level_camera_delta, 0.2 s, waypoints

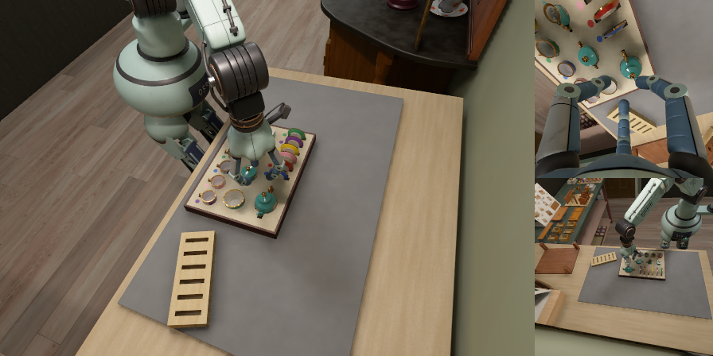R -68 539 418, 0 100 0, 21 0 -98, 40, tips 0 -29 147, 24 14 147, -23 14 147. Base. Camera 682, -7 80 60, 100 8 0

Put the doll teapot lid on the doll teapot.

R488468522501500500530t500486500i513508500m487508500 B500500500
